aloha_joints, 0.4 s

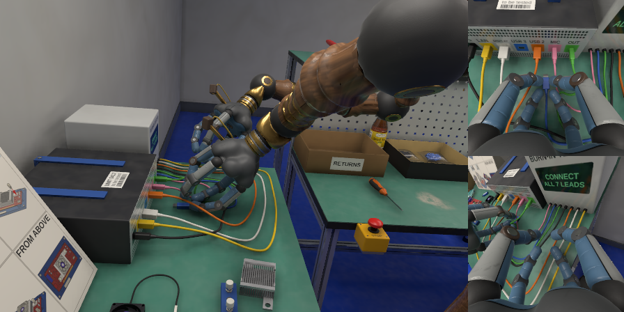R joints 98 43 -90 101 85 -57 109, 672 -433 60, 63 54 -56, -18 -59 -78, 36, tips 0 -28 179, 28 0 179, 0 27 179, -27 0 179. L joints -8 81 -117 84 -145 73 67, 712 -240 33, 71 -4 -70, 45 -74 50, 23, tips 0 22 178, 21 0 179, 0 -21 179, -24 -1 178. Torso joints 342. Camera 745 492 454, -15 -91 -39, -99 13 8
[-0.145, 1.412, -2.043, 1.469, -2.538, 1.271, 1.170, 0.12, 0.000, 0.022, 0.178, 0.021, 0.000, 0.179, 0.000, -0.021, 0.179, -0.024, -0.001, 0.178, 1.709, 0.755, -1.568, 1.757, 1.476, -1.001, 1.910, 0.18, 0.000, -0.028, 0.179, 0.028, 0.000, 0.179, 0.000, 0.027, 0.179, -0.027, 0.000, 0.179, 0.342]

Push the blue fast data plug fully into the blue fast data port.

[-0.150, 1.412, -2.037, 1.445, -2.528, 1.266, 1.160, 0.20, 0.000, 0.031, 0.179, 0.032, 0.000, 0.179, 0.000, -0.029, 0.179, -0.036, 0.000, 0.179, 1.708, 0.755, -1.568, 1.757, 1.476, -1.001, 1.910, 0.18, 0.000, -0.028, 0.179, 0.028, 0.000, 0.179, 0.000, 0.028, 0.179, -0.028, 0.000, 0.179, 0.342]
